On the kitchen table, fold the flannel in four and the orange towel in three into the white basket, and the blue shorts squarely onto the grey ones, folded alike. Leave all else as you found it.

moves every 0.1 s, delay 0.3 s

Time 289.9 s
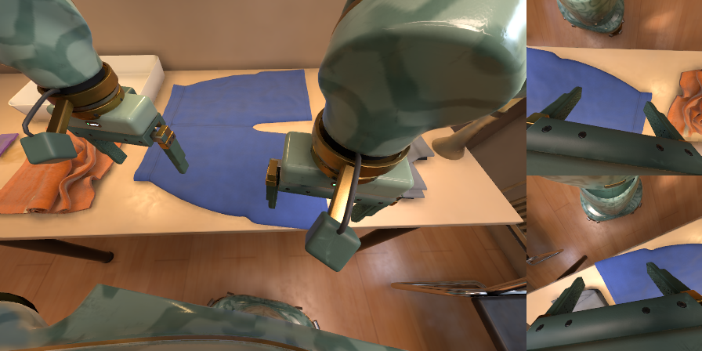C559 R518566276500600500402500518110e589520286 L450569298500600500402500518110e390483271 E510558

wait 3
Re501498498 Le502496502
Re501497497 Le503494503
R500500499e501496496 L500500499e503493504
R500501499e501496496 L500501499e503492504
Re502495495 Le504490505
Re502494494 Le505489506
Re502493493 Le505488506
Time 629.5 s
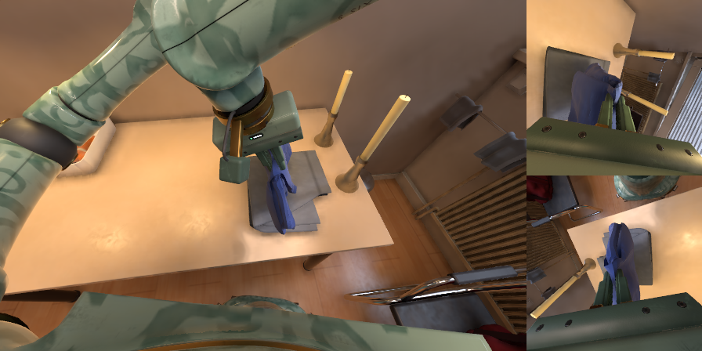C555 R507567303533594511406534493008e554487285 L501566349566573517573432504008e407555304 E505555

hold
hold
hold
hold
hold
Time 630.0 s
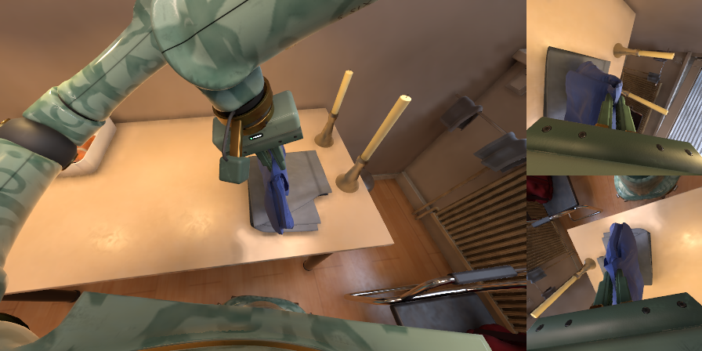C555 R507567303533594511406534493008e555487285 L501566349566573517573432504008e407555304 E505555

hold
hold
hold
hold
hold
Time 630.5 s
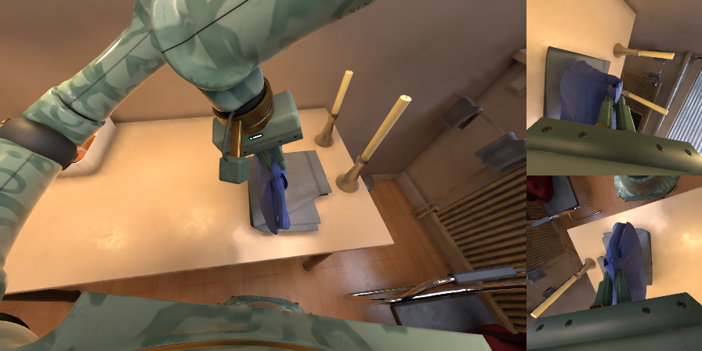C555 R507567303533594511406534493008e554487285 L501566349566573517573432504008e407555304 E505555

hold
hold
hold
hold
hold
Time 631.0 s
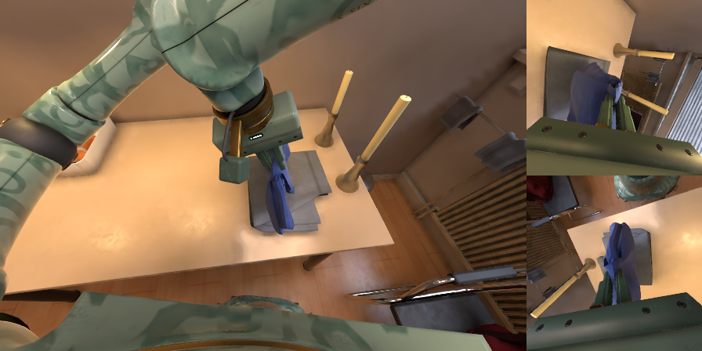C555 R507567303533594511406534493008e554487285 L501566349566573517573432504008e407555304 E505555

hold
hold
hold
hold
hold
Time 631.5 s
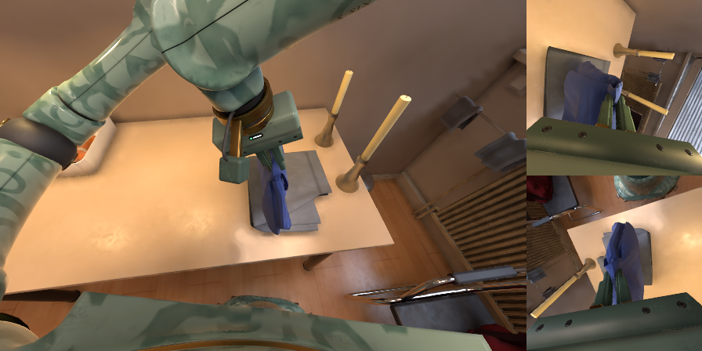C555 R507567303533594511406534493008e554487285 L501566349566573517573432504008e407555304 E505555

hold
hold
hold
hold
hold
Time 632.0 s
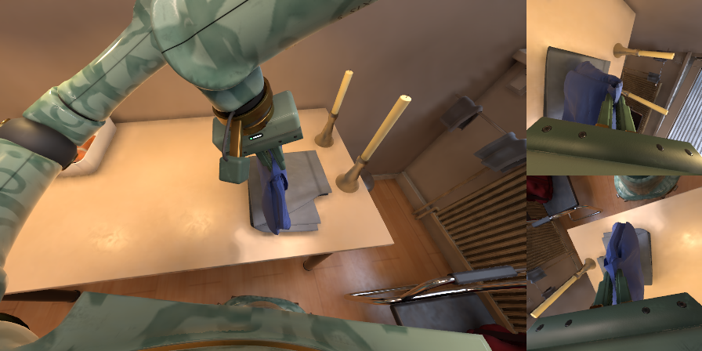C555 R507567303533594511406534493008e554487285 L501566349566573517573432504008e407555304 E505555

hold
hold
hold
hold
hold
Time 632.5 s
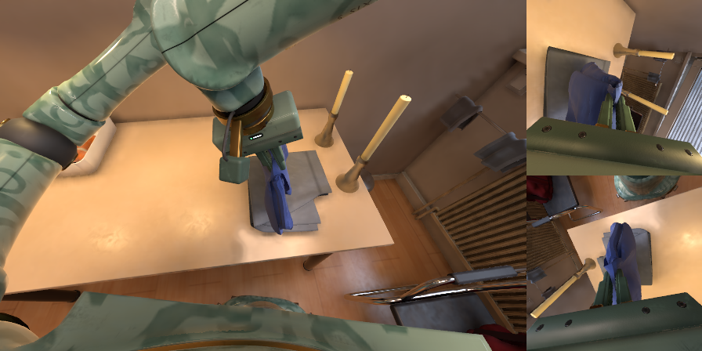C555 R507567303533594511406534493008e554487285 L501566349566573517573432504008e407555304 E505555

hold
hold
hold
hold
hold
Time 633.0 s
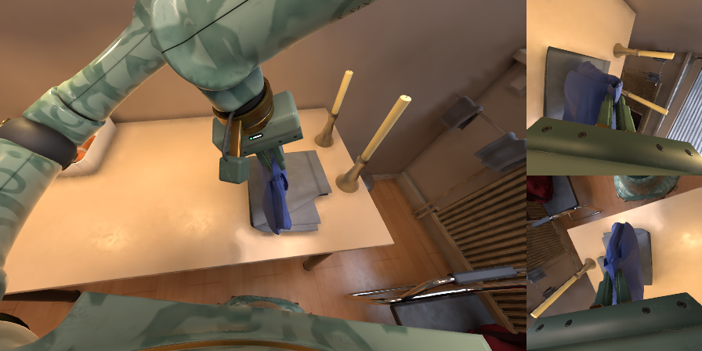C555 R507567303533594511406534493008e554487285 L501566349566573517573432504008e407555304 E505555

hold
hold
hold
hold
hold
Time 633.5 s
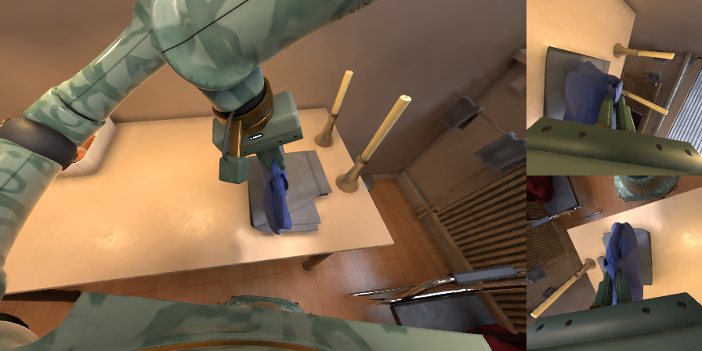C555 R507567303533594511406534493008e554487285 L501566349566573517573432504008e407555304 E505555

hold
hold
R503499500 L503499500
R507499502 L507499502
R512499503 L512499503
